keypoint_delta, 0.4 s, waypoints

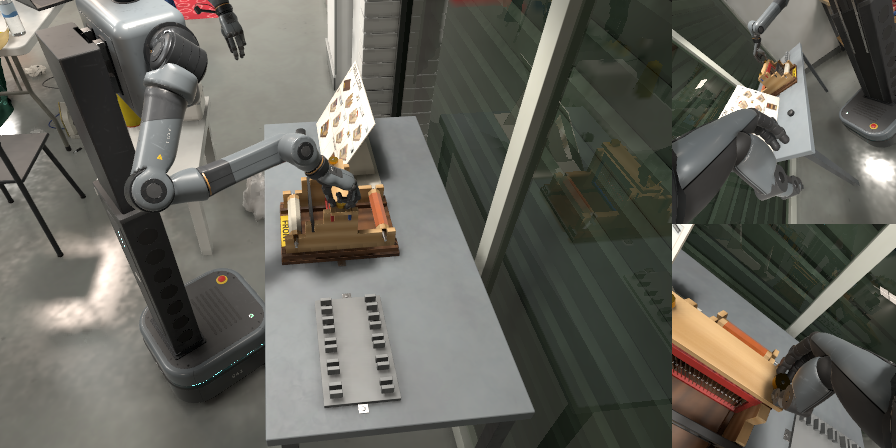R 13 895 999, 0 100 0, 100 0 10, 19, tips 16 29 123, 25 65 124, 6 65 124, -13 40 64. L -383 858 1812, 12 99 -2, -49 7 87, 52, tips 17 -12 124, 27 -81 125, 6 -81 125, -13 -40 66. Base. Camera 1105, 0 70 71, 100 0 0

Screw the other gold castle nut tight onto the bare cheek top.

R502500501522500520477500479t503521492i499488497m500485494r500500495 L501501501502499495497499503t500500500i500500500m500500500r500500499 B500500500
